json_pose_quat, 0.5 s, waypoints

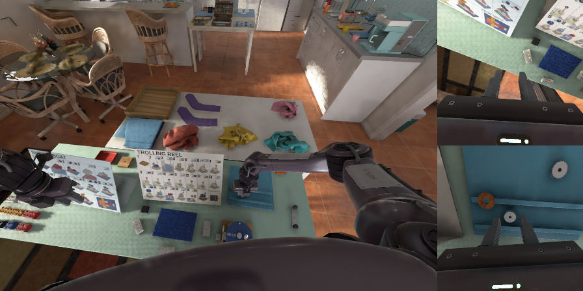R 408 -182 46, 0 0 -100, -13 -99 0, 34. L 369 450 322, 0 0 -100, 4 -100 0, 31. Base. Camera 129 -9 853, 60 -9 -79, -15 -99 0
{"right": {"position": [0.408, -0.182, 0.046], "rotation": [0.001, 0.998, -0.064, 0.002], "gripper": 0.034}, "left": {"position": [0.369, 0.450, 0.322], "rotation": [0.001, -1.000, -0.022, -0.002], "gripper": 0.031}, "base": [0.000, 0.000, 0.000]}

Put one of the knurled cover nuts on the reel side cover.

{"right": {"position": [0.409, -0.182, 0.023], "rotation": [-0.003, 0.998, -0.068, -0.001]}, "left": {"position": [0.369, 0.451, 0.322]}}
